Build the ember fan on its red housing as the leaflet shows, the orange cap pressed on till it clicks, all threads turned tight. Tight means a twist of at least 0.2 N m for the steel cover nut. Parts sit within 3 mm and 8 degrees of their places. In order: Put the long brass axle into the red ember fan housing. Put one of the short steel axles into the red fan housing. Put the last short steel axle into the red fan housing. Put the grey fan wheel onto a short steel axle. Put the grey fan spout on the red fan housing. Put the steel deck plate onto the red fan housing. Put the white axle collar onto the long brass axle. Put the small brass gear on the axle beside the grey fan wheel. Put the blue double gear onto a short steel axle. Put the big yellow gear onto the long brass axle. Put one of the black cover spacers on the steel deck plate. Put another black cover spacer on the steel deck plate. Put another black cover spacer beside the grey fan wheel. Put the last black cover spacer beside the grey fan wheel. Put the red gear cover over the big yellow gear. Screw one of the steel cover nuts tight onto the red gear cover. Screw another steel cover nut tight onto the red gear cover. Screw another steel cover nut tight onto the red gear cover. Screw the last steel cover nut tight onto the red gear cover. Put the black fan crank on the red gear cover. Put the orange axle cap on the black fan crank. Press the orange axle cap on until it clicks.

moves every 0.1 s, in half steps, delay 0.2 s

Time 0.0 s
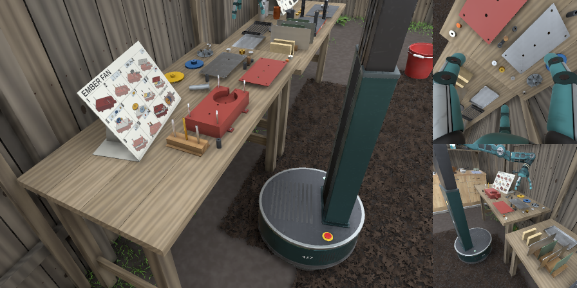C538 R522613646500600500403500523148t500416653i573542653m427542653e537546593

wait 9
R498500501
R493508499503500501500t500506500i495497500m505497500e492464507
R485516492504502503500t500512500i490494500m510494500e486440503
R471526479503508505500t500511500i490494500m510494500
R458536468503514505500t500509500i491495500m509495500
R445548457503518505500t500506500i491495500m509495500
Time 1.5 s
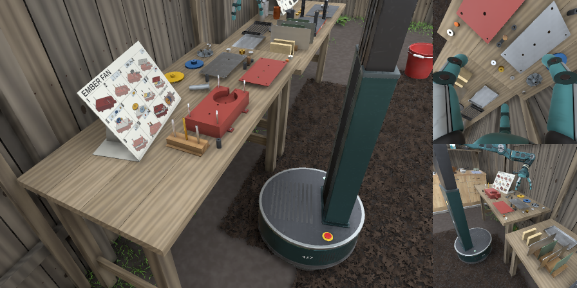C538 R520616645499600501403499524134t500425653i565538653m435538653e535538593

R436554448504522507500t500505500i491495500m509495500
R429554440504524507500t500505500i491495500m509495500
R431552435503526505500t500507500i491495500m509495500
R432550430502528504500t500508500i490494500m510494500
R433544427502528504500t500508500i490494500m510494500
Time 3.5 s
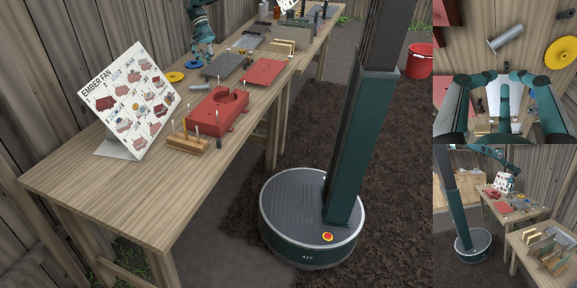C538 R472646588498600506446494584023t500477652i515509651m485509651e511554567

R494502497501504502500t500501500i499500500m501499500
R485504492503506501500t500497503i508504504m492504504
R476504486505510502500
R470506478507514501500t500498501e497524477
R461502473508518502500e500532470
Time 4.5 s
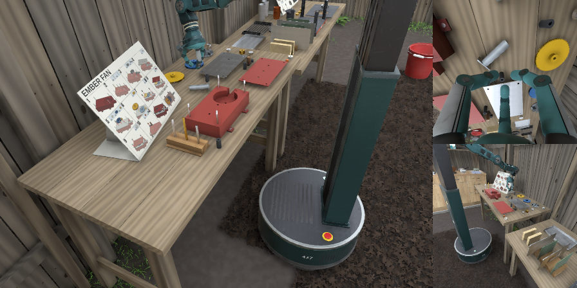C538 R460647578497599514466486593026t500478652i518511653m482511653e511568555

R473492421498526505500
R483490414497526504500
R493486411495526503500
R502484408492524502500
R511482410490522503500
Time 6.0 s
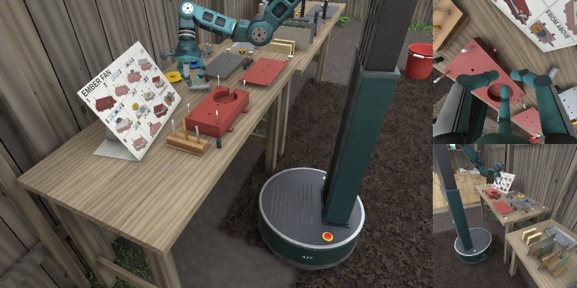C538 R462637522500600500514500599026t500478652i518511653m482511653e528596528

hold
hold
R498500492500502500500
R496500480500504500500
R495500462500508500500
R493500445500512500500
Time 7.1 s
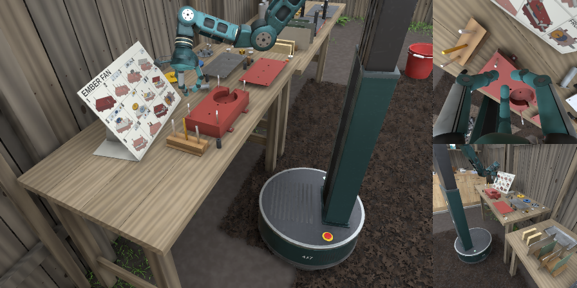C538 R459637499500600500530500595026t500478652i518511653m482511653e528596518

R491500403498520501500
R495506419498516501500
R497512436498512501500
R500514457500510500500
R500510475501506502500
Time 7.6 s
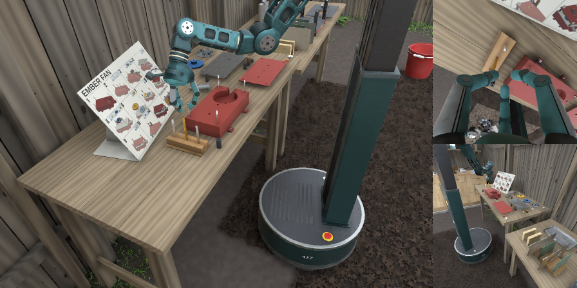C538 R457638476501600499545500590026t500478652i518511653m482511653e527595508

R501506490
hold
hold
hold
R498508501499502498500
R497516499
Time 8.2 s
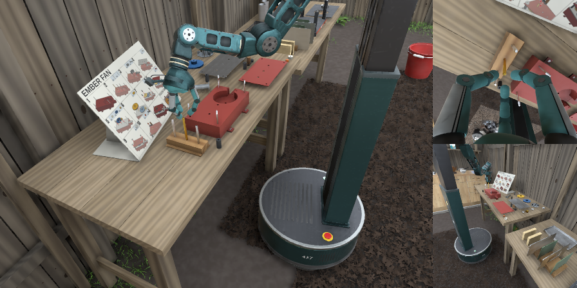C538 R457639472500600500547500588026t500478652i518511653m482511653e528595506

R496530497
R499542498
R499548498
R500544500
R500534500
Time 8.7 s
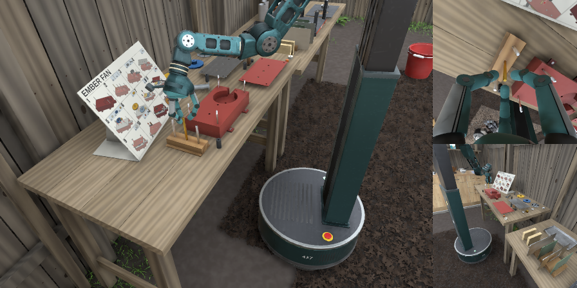C538 R457647472501600500548500588026t500478652i518511653m482511653e528595506

R500522500
R500510500
hold
hold
hold
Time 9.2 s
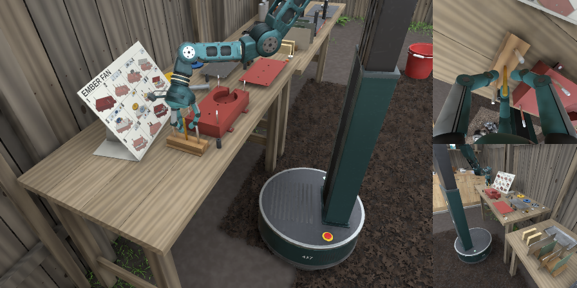C538 R457653472501600499548500588026t500478652i518511653m482511653e528595506

Rt500505500i495497500m505497500
hold
Rt500505500i495497500m505497500
Rt500505500i495497500m505497500
Rt500505500i495497500m505497500
Rt500505500i495497500m505497500
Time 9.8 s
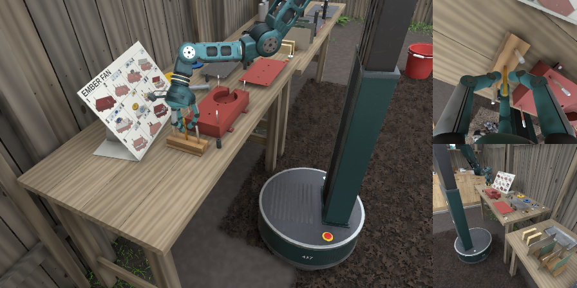C538 R457653472500600499548500588014t500485652i513507653m487507653e528595506

Rt500505500i495497500m505497500
Rt500505500
Rt500503498i495497497m505497497
Rt500505496i491495494m509495494
R500502500t500507495i489494492m511494492
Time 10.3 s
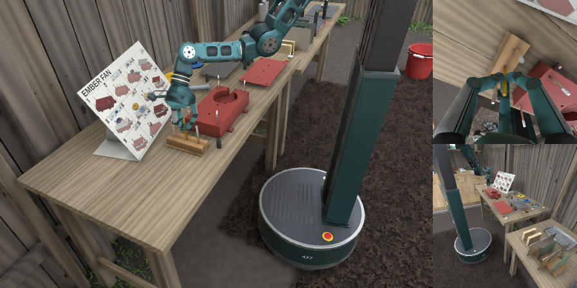C538 R457653472500600499548500588005t500489653i509505654m491505654e528595506

Ri490494493m510494493
hold
Rm509495495
hold
hold
R500490500
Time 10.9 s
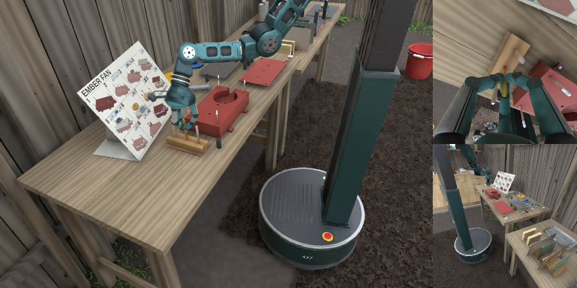C538 R457653472500600499548500588003t500489652i508505652m492505652e528595506

R500480500
R500462500
R502448504
R509436513500504500500
R519432531500508500500
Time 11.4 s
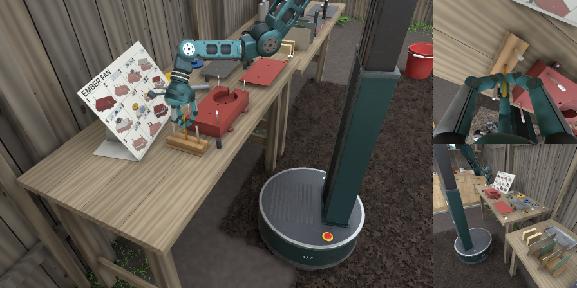C538 R457648472500600499548500588003t500490652i508505652m491505652e528595506

R535444552500514500500
R547462570500518500500
R555474581501518497500
R557478581501518497500
R555482577501520497500
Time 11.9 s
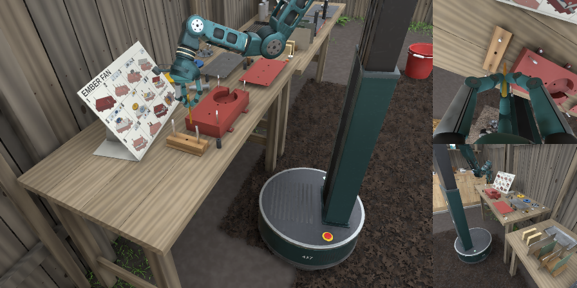C538 R465634484499600499557501582003t500490652i508505652m491505652e537601512

R551490570502520499500
R535514547502512499500
R519540522502506499500
R506542506
R501528502
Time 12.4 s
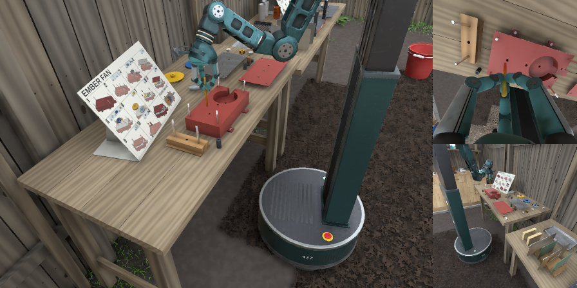C538 R477633501500600499568501573003t500490652i508505652m491505652e548607518

R498512501500500500500
hold
R500500500
hold
hold
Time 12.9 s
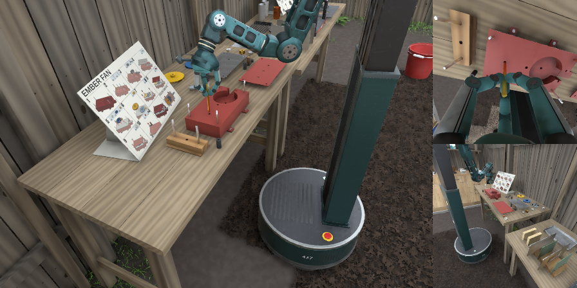C538 R477638501500600500569500573003t500490652i508505652m491505652e550607518

R500504500499500498500
R498510501i491495495m510494494
R498512501497500499500
R500512500
R500512500
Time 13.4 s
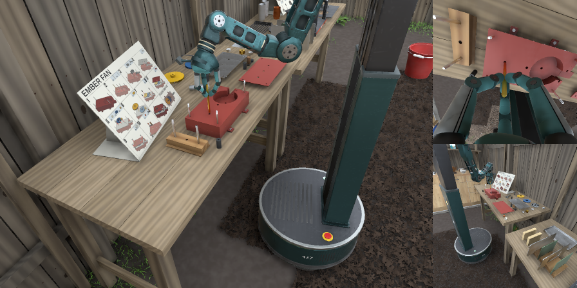C538 R477640501501600499569500573003t500490652i508505652m492505652e550608518

R500510500
R500510500
R502512499
R502512499
R500512500
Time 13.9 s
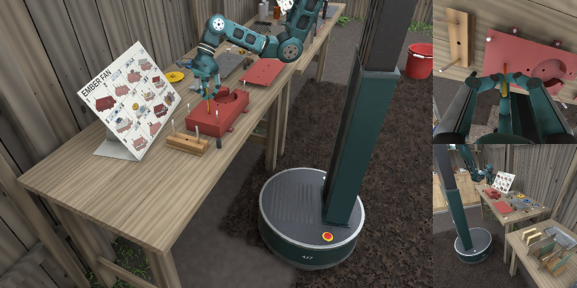C538 R477643501501600498569500573003t500490652i508505652m492505652e551608519

R500510500
R500510500
R500512500
R500512500
R500510500
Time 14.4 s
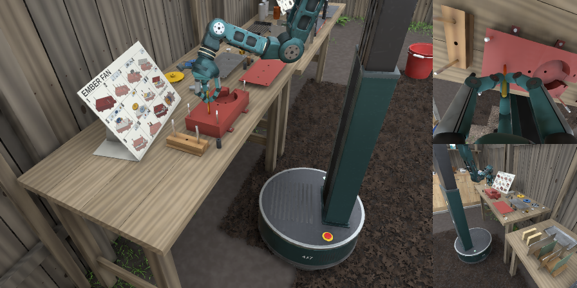C538 R477646501501600498569500573003t500490652i508505652m492505652e552608519

R500510500
R500512500
R500512500
R500512500
R500510500
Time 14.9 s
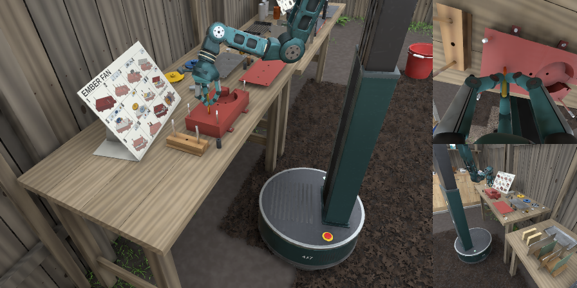C538 R477649501501600498569500573003t500490652i508505652m492505652e552608519

R500510500
R500512500
R500512500
R500512500
R500510500
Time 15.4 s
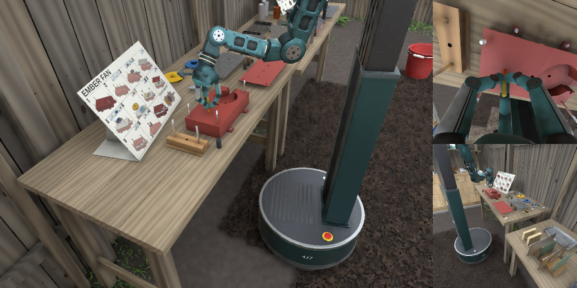C538 R477652501501600498569500573003t500490652i508505652m492505652e553609519

R500506500
R500502500
hold
hold
Rt500504498i495497497m506496497
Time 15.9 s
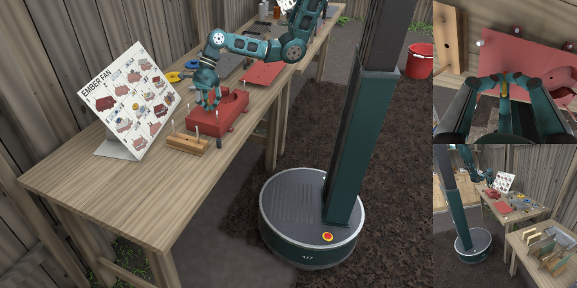C538 R477654501501600498569501573005t500489652i509505653m491505653e553609519

Rt500501500i499499500m501499500
Rt500499500i501500500m499500500
Rt500498500i501501500m499501500
R500502500t500498499i502501499m498501499
Rt500497500i502501500m498501500
Rt500496500i505503500m495503500
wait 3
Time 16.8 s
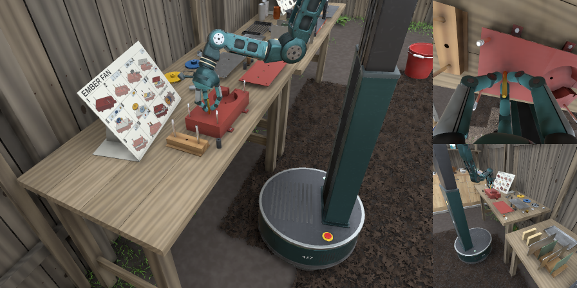C538 R477654501501600498569500573015t500484652i514508652m486508653e553609519

R500496500
R500484500
R500468500t500495501i503502500m497502500
R500446500
R493432495
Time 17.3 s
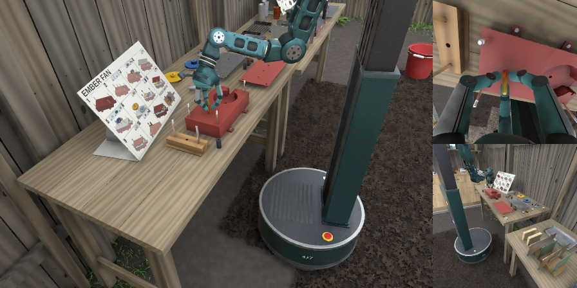C538 R477651501501600498569501573019t500482652i516509653m484509653e553609519

R475428484502498499500t500499500
R455442467502496499500
R432478450500494500500
R418510437501492502500
R411522432501492502500
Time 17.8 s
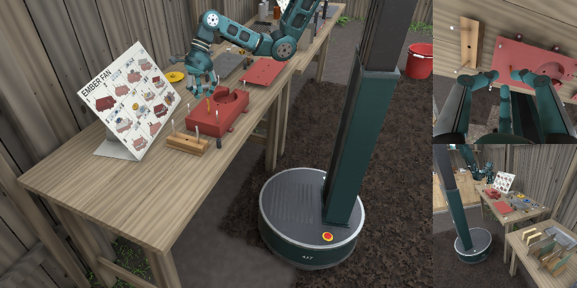C538 R469636495501600499567500574025t500479653i518510653m482510653e540604516

R416522434501494502500
R429522445499496503500
R446522459499496503500
R462520473
R478514485
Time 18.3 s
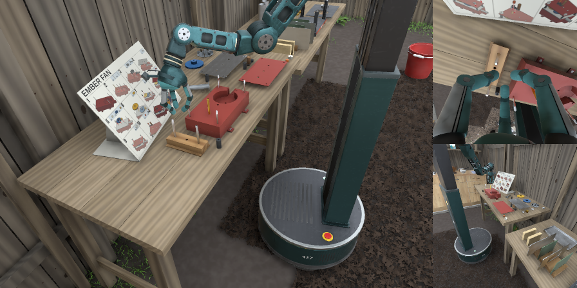C538 R449642480501600500563499578025t500479653i518510653m482510653e523592508

R490508494
hold
hold
R501510502500498500500
R501522502
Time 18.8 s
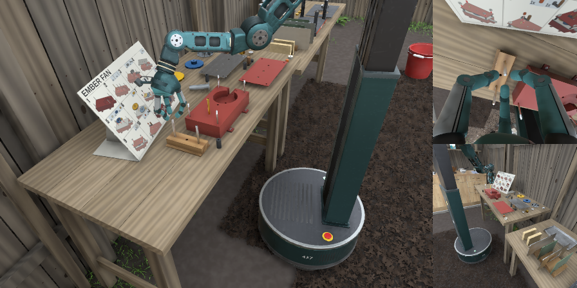C538 R446644478500600500562500578025t500479653i518510653m482510653e521590507

R500536500
R500546500
R500542500
R500530500499500503500
R500514500
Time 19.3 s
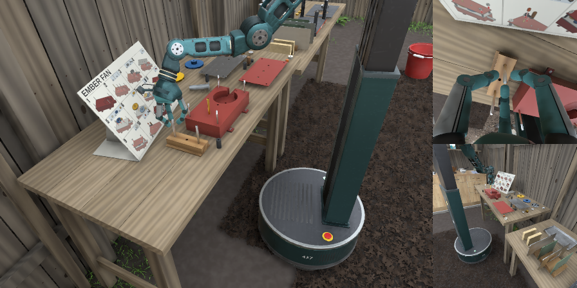C538 R446653478501600500562500579025t500479653i518510653m482510653e520589507

hold
R500500500
hold
Rt500503500i497498500m503498500
Rt500506500i495497500m505497500
hold
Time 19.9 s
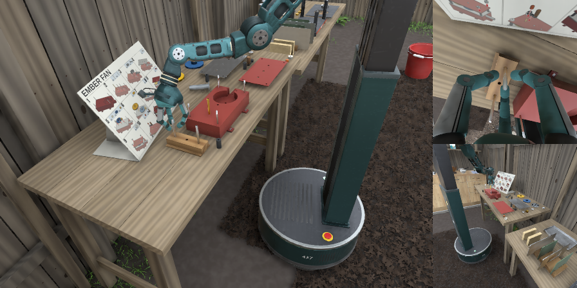C538 R446655478499600500562501579024t500479653i518510653m482510653e521590507

Rt500506500i495497500m505497500
Rt500506500i495497500m505497500
Rt500506500i495497500m505497500
Rt500506500i495497500m505497500
Rt500502499i499499499m505497499
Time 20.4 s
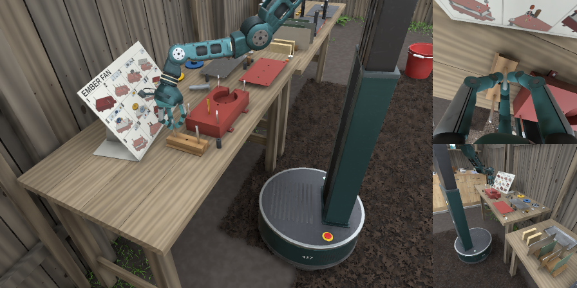C538 R446655478499600500562501579007t500489653i510506653m490506653e521590507

Rt500503498i495497497m505497497
Rt500507496i491495494m509495494
Ri490494494
Rt500506497i492496496m507496496
hold
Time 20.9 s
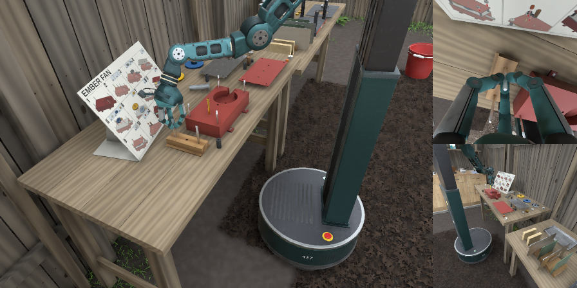C538 R446655478499600500562501579004t500490653i509505652m491505653e521590507

hold
R500488500m507496496
R500474500
R500454500i492495495
R505438504t500506497m508496495
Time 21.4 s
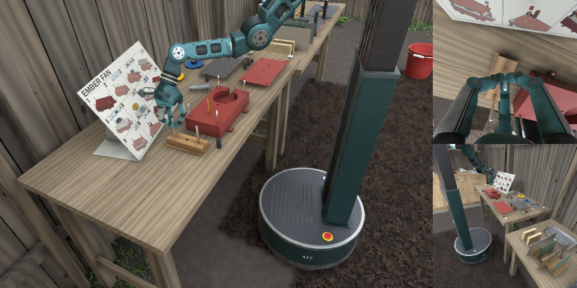C538 R446653478499600500562501579004t500491652i509505653m491505653e521590507

R525434521499504498500i491495495
R550442541500510496500m509495495
R572458554500514496500t500507496i490494494
R583470562500516496500m510495494
R578476574501518497500
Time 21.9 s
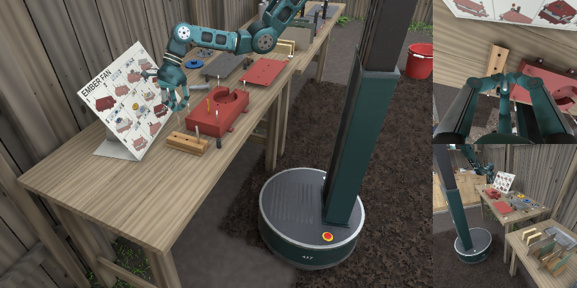C538 R455638485500600499566501575003t500491652i509505652m491505652e529597511

R563476584502518499500
R555482593503520501500
R553486594501520502500
R567490582500520500500
R578496565501520497500
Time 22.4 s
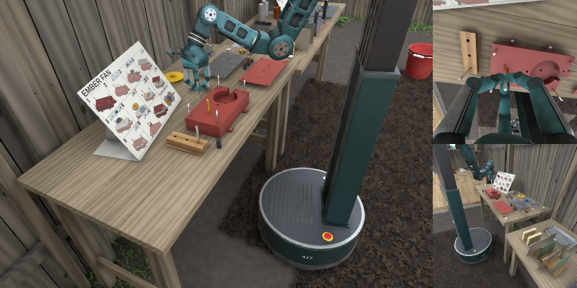C538 R472632507499600499578501563003t500491652i509505652m492505652e545606519

R565520540501516497500
R541542521502510499500
R518544508
R504532503
R498518501
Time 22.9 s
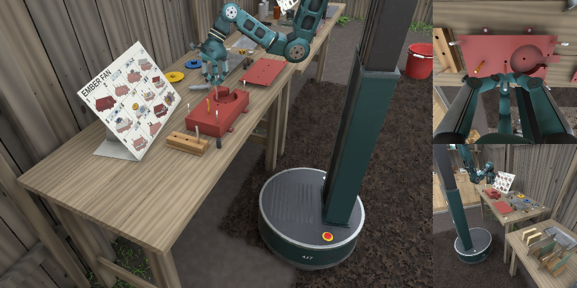C538 R486638517500600500585501553003t500491652i509505652m492505652e559610521

hold
hold
hold
R499500498
R498506496
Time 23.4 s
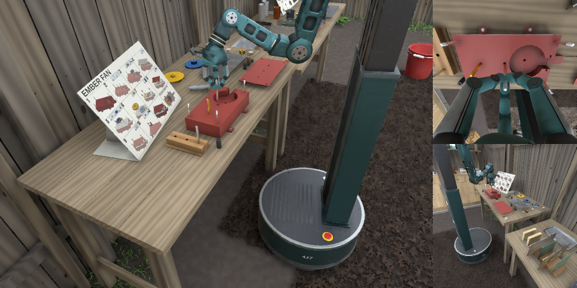C538 R486640517500600500585500553003t500491652i509505652m492505652e560610521

R499510498
R500512500
R500512500
R500512500
R500510500
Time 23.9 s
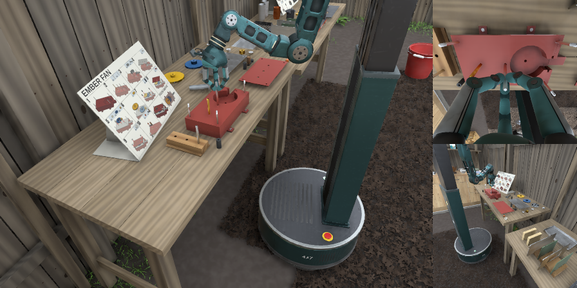C538 R485643517500600500585500553003t500491652i509505652m492505652e561611521

R500512500
R500512500
R500512500
R500510500
R500510500
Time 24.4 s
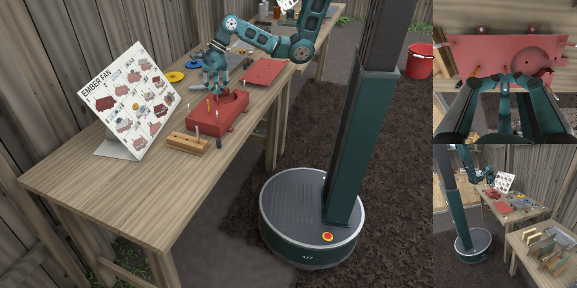C538 R485646517500600500585500553003t500491652i509505652m492505652e562611521

R500512500i491493494m509495495
R500512500i491493494
R502512499i491493494
R502510499i491493495
R500510500i491493495
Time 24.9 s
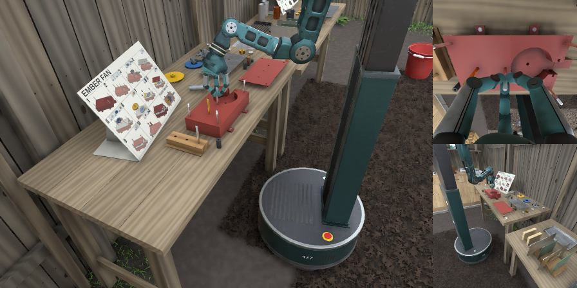C538 R485649516500600500585500553003t500491652i509505652m491505652e563611521

R500512500i491493495
R500512500i491493494
R500512500i491493494
R500510500i491493494
R500510500i491493495
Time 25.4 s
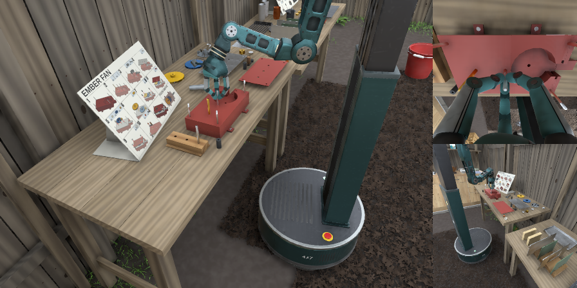C538 R485652516500600500585500553003t500491652i509505652m491505652e564611521

R500512500i491493495
R500512500i491493495
R500510500i491493494
R500508500i491493494
Ri491493494
